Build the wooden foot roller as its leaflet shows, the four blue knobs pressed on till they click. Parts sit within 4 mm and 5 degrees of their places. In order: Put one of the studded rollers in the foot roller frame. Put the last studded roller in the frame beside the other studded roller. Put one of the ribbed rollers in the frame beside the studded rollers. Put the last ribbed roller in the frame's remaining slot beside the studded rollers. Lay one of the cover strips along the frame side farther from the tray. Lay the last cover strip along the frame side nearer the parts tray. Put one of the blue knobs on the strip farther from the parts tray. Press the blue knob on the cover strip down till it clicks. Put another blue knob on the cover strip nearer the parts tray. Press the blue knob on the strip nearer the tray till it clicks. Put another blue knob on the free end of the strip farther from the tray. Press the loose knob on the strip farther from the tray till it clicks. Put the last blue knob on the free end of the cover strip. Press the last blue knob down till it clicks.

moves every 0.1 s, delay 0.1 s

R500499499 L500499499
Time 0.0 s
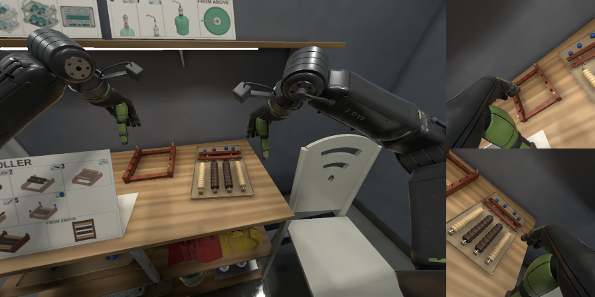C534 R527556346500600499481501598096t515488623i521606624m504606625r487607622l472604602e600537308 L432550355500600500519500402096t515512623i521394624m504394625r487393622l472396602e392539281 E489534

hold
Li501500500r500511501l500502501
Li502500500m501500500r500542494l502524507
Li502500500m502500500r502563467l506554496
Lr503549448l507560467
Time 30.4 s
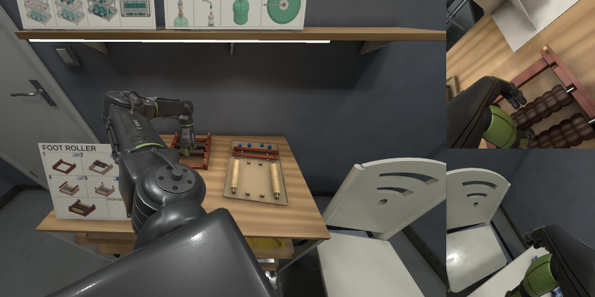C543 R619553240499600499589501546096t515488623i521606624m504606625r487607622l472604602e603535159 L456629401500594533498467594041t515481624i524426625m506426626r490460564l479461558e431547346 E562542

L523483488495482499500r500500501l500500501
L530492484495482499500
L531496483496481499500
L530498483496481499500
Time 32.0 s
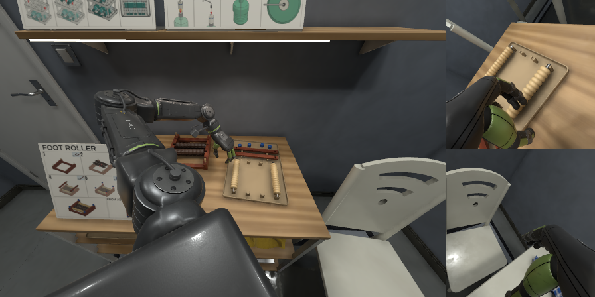C543 R619553241499600499589501546096t515488623i521606624m504606625r487607622l472604602e603535159 L504624373493600503409493542040t515480624i524426625m507426626r490460566l479461560e430546345 E562542

L526501484499483495500
L522501487499486496500
L516502490499489498500
L509502494500493499500
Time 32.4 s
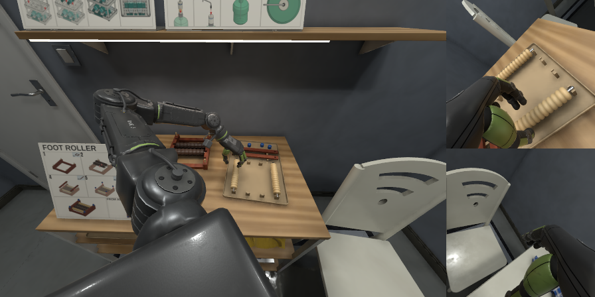C543 R619553241499600499589501546096t515488623i521606624m504606625r487607622l472604602e603535159 L515625367499600500402499520040t515480624i524426625m507426626r490460566l479461560e430545345 E562542

hold
L500499498
hold
L500499499
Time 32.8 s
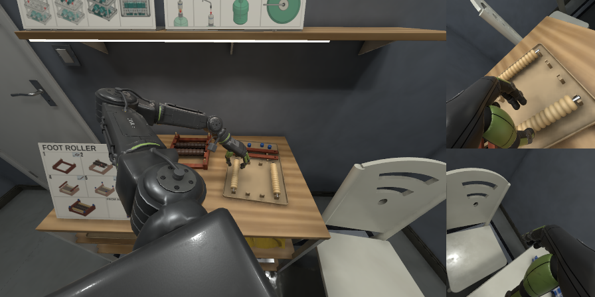C543 R619553241499600499589501546096t515488623i521606624m504606625r487607622l472604602e603535159 L516625366499600500401499515040t515480624i524426625m507426626r490460566l479461560e430545345 E562542

L500503499500500499500
L501511499
L501518499
L500521499
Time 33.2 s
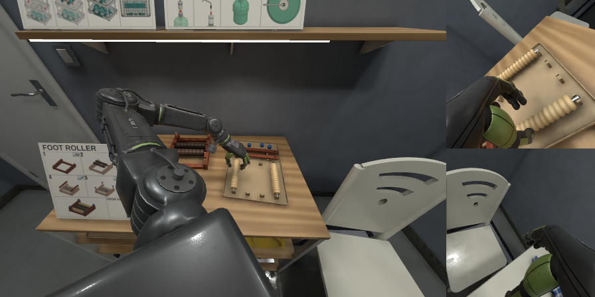C543 R619553241499600499589501546096t515488623i521606624m504606625r487607622l472604602e603535159 L516629366500600500401500515040t515480624i524426625m507426626r490460566l479461560e432546346 E562542

L500520499
L500518499
L500514499
L500510499
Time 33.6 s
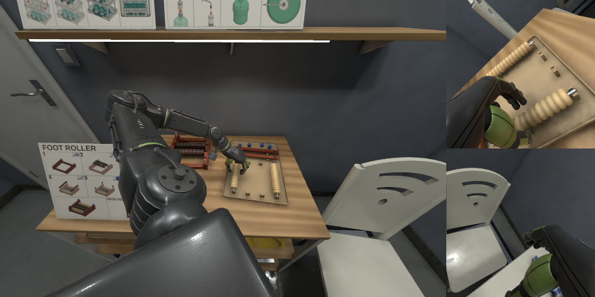C543 R619553241499600499589501546096t515488623i521606624m504606625r487607622l472604602e603535159 L516638366500600500401500515040t515480624i524426625m507426626r490460566l479461560e435548349 E562542

L500506499
L500502500
hold
hold
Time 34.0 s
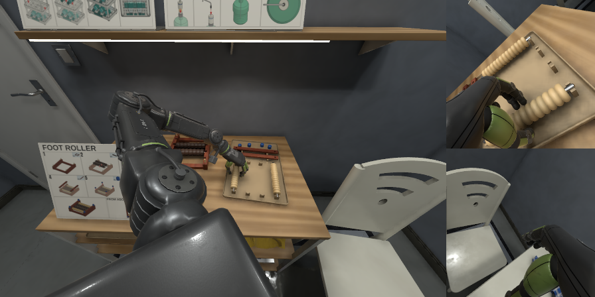C543 R619553241499600499589501546096t515488623i521606624m504606625r487607622l472604602e603535159 L516640366500600500401500515040t515480624i524426625m507426626r490460566l479461560e436549349 E562542

Lt500495500i500505500m500506500
hold
Lt500495500i500505500m500506500
Lt500496500i500505500m500506500
Lt500501500i500505500m500501499
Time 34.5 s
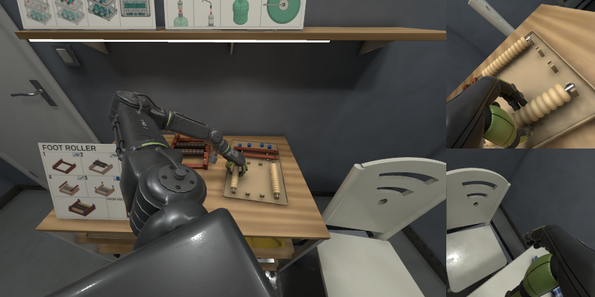C543 R619553241499600499589501546096t515488623i521606624m504606625r487607622l472604602e603535159 L516640366500600500401500515029t515476624i524432625m507432626r490460566l479461560e436549349 E562542

Lt500499500i500501500m500502499
Lt501490498i499503499m499505498r500500498l500500499
L499499499t502482495i499507498m499509497r500500497l501500497
Lt502478493i499510497m499511496r500500497
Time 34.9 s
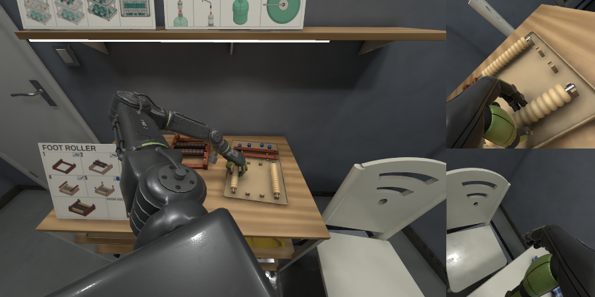C543 R619553241499600499589501546096t515488623i521606624m504606625r487607622l472604602e603535159 L516640366500600500401500515026t515474624i523433625m506433625r490460565l479461558e436549349 E562542

Lr500500497l501499497
L500491499t502480494i499511497m500512496r500500497
L500479499r500500497l500500498
L499468499500503500500r500500497l500500498
